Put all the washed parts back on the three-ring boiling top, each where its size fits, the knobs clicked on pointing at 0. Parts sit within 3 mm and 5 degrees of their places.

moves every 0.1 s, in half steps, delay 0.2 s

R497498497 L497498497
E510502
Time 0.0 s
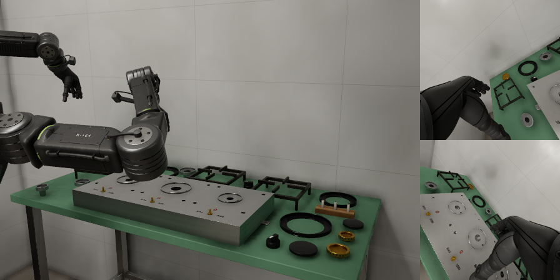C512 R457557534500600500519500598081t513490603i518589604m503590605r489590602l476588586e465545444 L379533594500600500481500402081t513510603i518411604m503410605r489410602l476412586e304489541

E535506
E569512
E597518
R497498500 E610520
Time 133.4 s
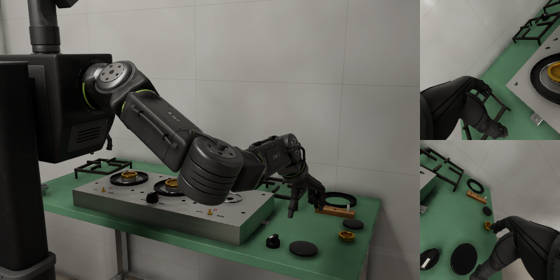C512 R561595483500600500585500552081t513490603i520589604m505589605r492534555l482533550e500544408 L395586615500600500440500420068t513501605i520421605m505421605r492466555l482467550e313518573

R497556499
R497532499
hold
hold
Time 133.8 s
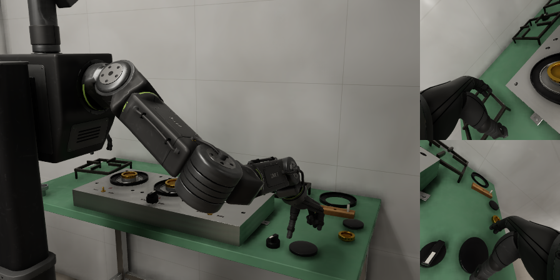C512 R561609484500600500585500552081t513490603i520589604m505589605r492534555l482533550e499548411 L395586615500600499440500420068t513501605i520421605m505421605r492466555l482467550e313518573

hold
hold
R499510498
R501524497
R501536497
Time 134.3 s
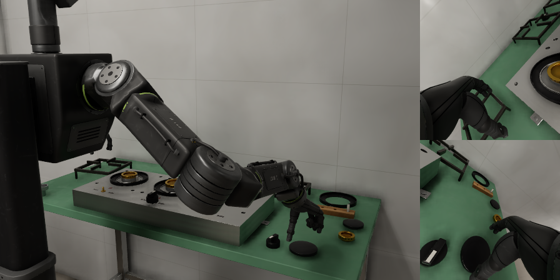C512 R561611484500600500585500552081t513490603i520589604m505589605r492534555l482533550e499549411 L395586615500600499440500420068t513501605i520421605m505421605r492466555l482467550e313518573

R501540497t500502501i499497501m500498500
R499538498t500504501i499495501m500495500
R497534499t500504501
R497524499t500505501i500495500m500495500
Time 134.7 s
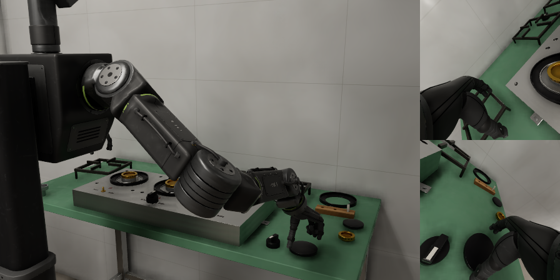C512 R562616483500600500585500552081t513490604i520588605m505588605r492534555l482533550e499551412 L395586615500600499440500420068t513501605i520421605m505421605r492466555l482467550e313518573

Ri500495500m500495500
R499504498500500500500i500495500m500495500
Ri500495500m500495500
Ri500498500m500495500
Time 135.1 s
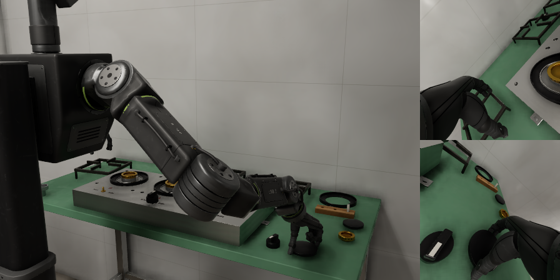C512 R561620483500600500585500552073t513495605i520581605m505582605r492534555l482533550e498554414 L395586615500600499440500420068t513501605i520421605m505421605r492466555l482467550e313518573

Rt500496499i500501500m500495500
Rt500501500i500498500m500499500
Rt500511502i500493501m500495500r500500498l500500499
Rt500521503i500488501m500491499l501500498
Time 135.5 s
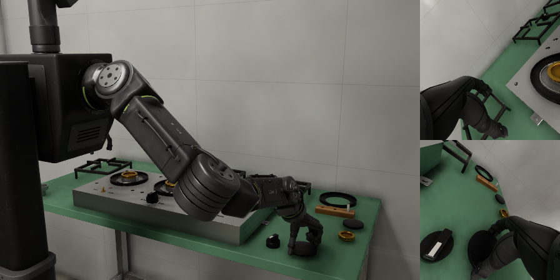C512 R561621483500600500585500552072t513494604i520579605m505577605r492534555l482533550e498554414 L395586615500600499440500420068t513501605i520421605m505421605r492466555l482467550e313518573

Rt500522503i500489501m500490499r500500497
R500496500t500522502i499487500m500488499l501500498
R498478501500496500500t501522502r500500498l500500498
R491456505500490500500r499500498l500500498
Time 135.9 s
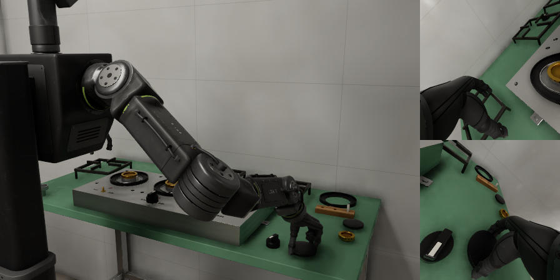C512 R561620483500600500585500552067t512497605i520577606m505577605r492534553l483533548e498554414 L395586615500600499440500420068t513501605i520421605m505421605r492466555l482467550e313518573

R475432521500480500500r499500498l500500498
R454420540500470500500e520448482
R430422563500462500500r500501498l500501498e524452489
R413434581500458500500e526464501
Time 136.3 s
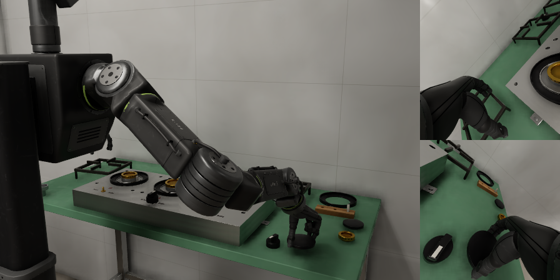C512 R560614485500600500582500557067t513497605i520576606m505576605r491534550l482533546e499550412 L395586615500600499440500420068t513501605i520421605m505421605r492466555l482467550e313518573

R401450592501456502500e530474513
R395464598501456502500r500501498l500501499e537480525
R391472600501454502500
R391474602501454502500
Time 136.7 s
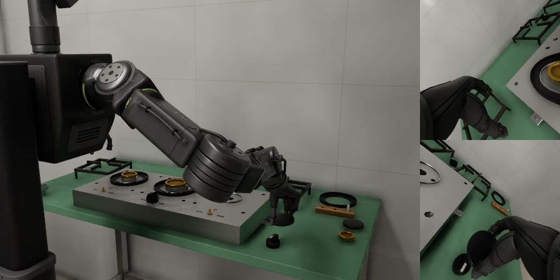C512 R546604497500600500567500574067t513497605i520576606m505576605r492535549l482534544e503544411 L395586615500600499440500420068t513501605i520421605m505421605r492466555l482467550e313518573

R390476601501454502500
R390476601501454502500
R391476600502454499500
R393476599502456499500
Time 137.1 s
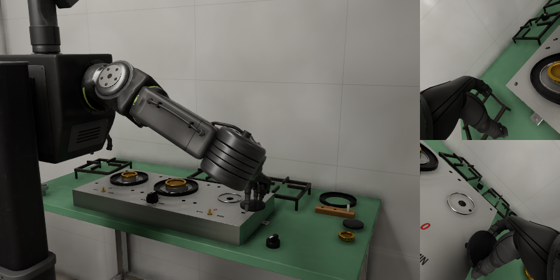C512 R529600513500600500547500588067t513497605i520576606m505576605r492535547l482534543e511542418 L395586615500600500440500420068t513501605i520421605m505421605r492466555l482467550e313518573

R391474600503456501500
R391474602501454502500
R389474603501454502500
R390474605501452502500
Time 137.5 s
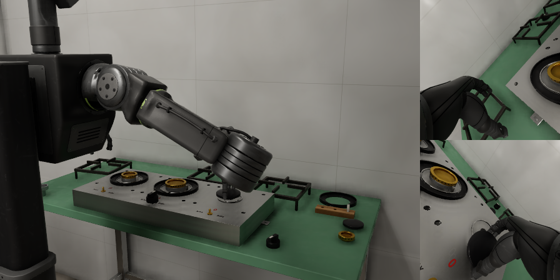C512 R512597529500600500525500597067t513497605i520576606m505576605r492535547l482534543e515547430 L395586615500600500440500420068t513501605i520421605m505421605r492466555l482467550e313518573

R390474605503452501500
R389474603503454501500
R389476603502454499500e487536637
R390480601502454499500e494514637
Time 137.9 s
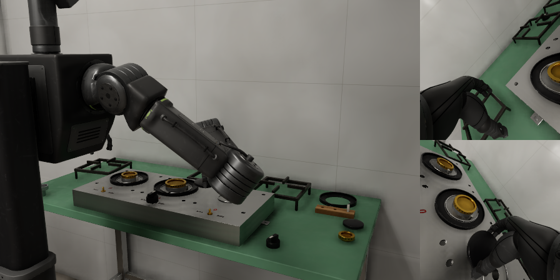C512 R495594545500600500500500600067t513497605i520576606m505576605r492535547l482534543e514560447 L395586615500600499440500420068t513501605i520421605m505421605r492466555l482467550e313518573

R399492593502458499500t502521502r500501499l500501499e496498625
R413506580503462501500
R436520558501470502500
R460530535501478502500
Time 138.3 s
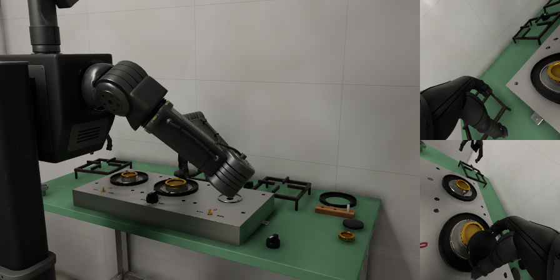C512 R478592560501600500476500597067t513497605i520576606m505576606r492536547l482535543e512564468 L395587615500600499440500420068t513501605i520421605m505421605r492466555l482467550e313518573

R481524515
R491514505
Rt499521502
hold
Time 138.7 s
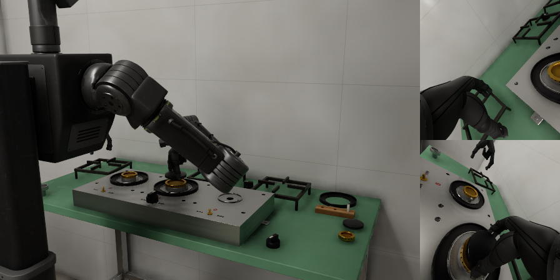C512 R471596567500600500464500593067t514497605i520576606m505576606r492536547l481535542e509565477 L395587615500600499440500420068t513501605i520421605m505421605r492466555l482467550e313518573

hold
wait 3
R502496496
hold
hold
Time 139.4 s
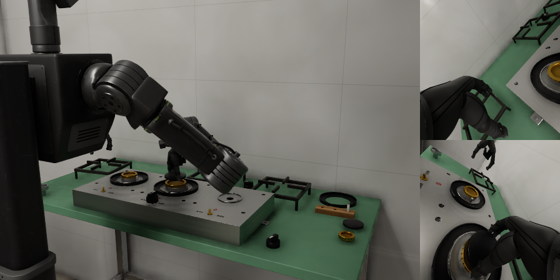C512 R471596567500600500464500593067t513497605i520576606m505576606r492536547l481535542e509566477 L395587615500600499440500420068t513501605i520421605m505421605r492466555l482467550e313518573

hold
R501498497
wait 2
R500504500
R500510500
R500516500
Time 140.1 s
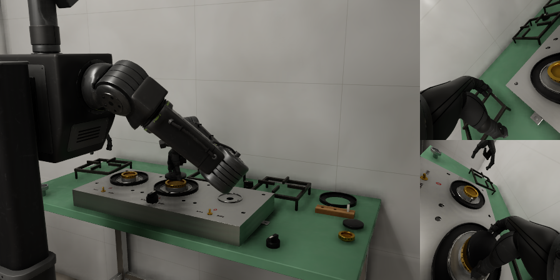C512 R471596567500600500464500593067t513497605i520576606m505576606r492536547l481535542e509565477 L395587615500600499440500420068t513501605i520421605m505421605r492466555l482467550e313518573

R500520500
R501520497
R501520497
hold
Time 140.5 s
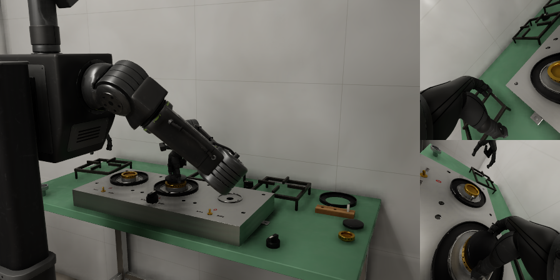C512 R471599567500600500464500593067t513497605i520576606m505576606r492536547l481535542e508566477 L395587615500600499440500420068t513501605i520421605m505421605r492466555l482467550e313518573

hold
hold
hold
Rt500511502i499494500m500495500
R501496497t501500500i500500501m500499500
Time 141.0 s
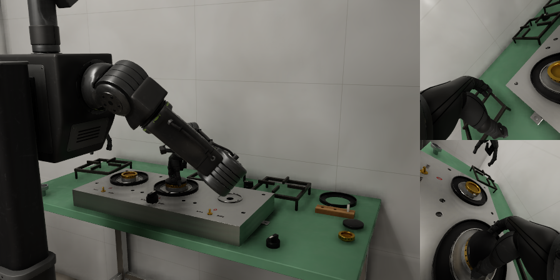C512 R471601567500600500464500593068t513496605i520576606m505576606r492536547l481535542e508567477 L395587615500600499440500420068t513501605i520421605m505421605r492466555l482467550e313518573

Rt500499500i500501500m500501500
Rt500499500i500502500m500502500
Rt500499500i500502500m500502500
R499498498t500499500i500503500m500503500
Ri500503500m500504500
Rt500498500i500506500m500507500r500500501l500499501
Rt500498499i500506499m500507499r500498505l501498504
Rr500499504l500499503
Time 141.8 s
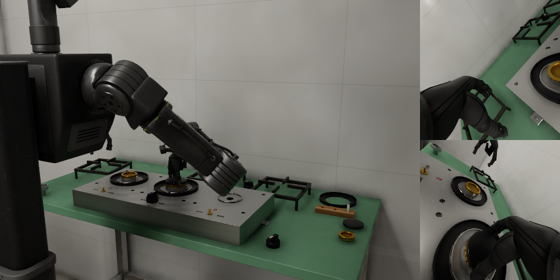C512 R471600567500600500464500593075t513493604i520581606m505581606r492536547l481535542e508567477 L395587615500600499440500420068t513501605i520421605m505421605r492466555l482467550e313518573

R501496497t499504501i500498500m500497500r500498508l501498507
R501480495t499510501i500492500m500490500
R506464490500498500500t499514500i500488500m500487500r500499504
R521458465t500505500i500492500m500493500l500500501
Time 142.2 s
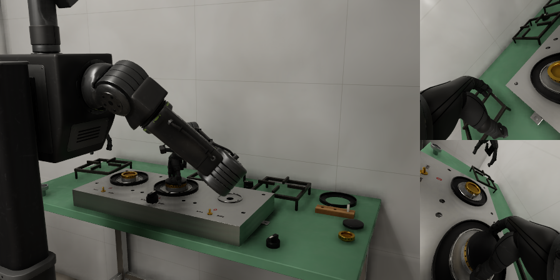C512 R471600567500600500464500593078t513494604i520584605m505584605r492534553l482533548e508567477 L395587615500600499440500420068t513501605i520421605m505421605r492466555l482467550e313518573

R541466435500498500500t500505500i500498500r500500499
R561480405500498500500t501511500i500495500m500494500r500500498l500500498
R571492387500496500500t500501500i500499500m500499500r499500500l500501500
R579500376t500509500i500495500m500495500r500500499l500501499
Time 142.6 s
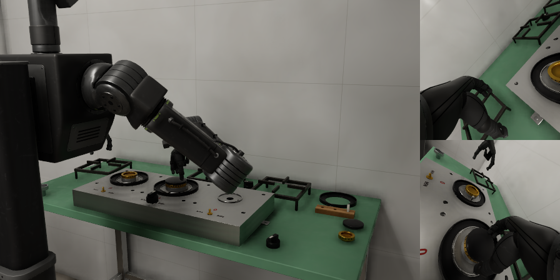C512 R475595561500600500463500593059t513503605i520575606m505575605r492534555l482532550e511564473 L395587615500600499440500420068t513501605i520421605m505421605r492466555l482467550e313518573

R579504373t500498500i500499500m500501500r500500501l500500501
R581506372500496500500m500499500
R580506375i500501500m500501500
R575510383
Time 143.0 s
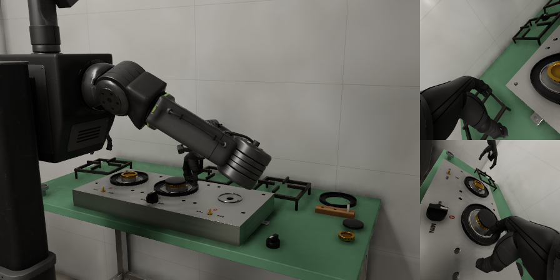C512 R488595543500600501462499592049t513510605i520571606m505571605r492534555l482533550e519554453 L395586615500600499440500420068t513501605i520421605m505421605r492466555l482467550e313518573

R567514397497498499500
R551520420
R535522445
R520518470500498500500
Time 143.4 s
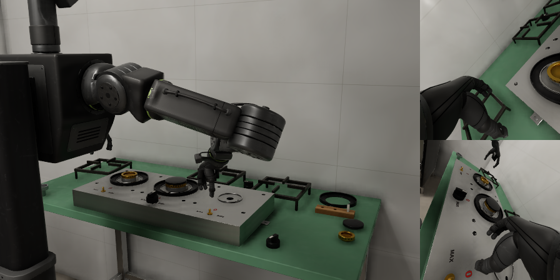C512 R500597525500600501460499592052t513507605i520571606m505571605r492534555l482533550e523534435 L395586615500600499440500420068t513501605i520421605m505421605r492466555l482467550e313518573

hold
hold
R500500496
hold
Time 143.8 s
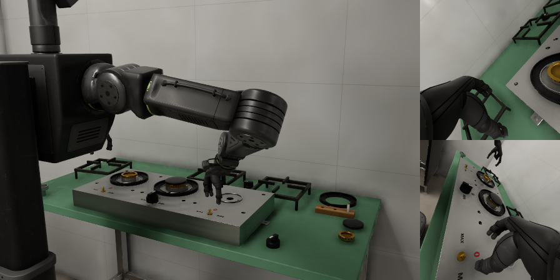C512 R503599520500600501459499591052t513507605i520571606m505572605r492534555l482533550e524526432 L395587615500600499440500420068t513501605i520421605m505421605r492466555l482467550e313518573

hold
hold
hold
Re492524493
Re486536487
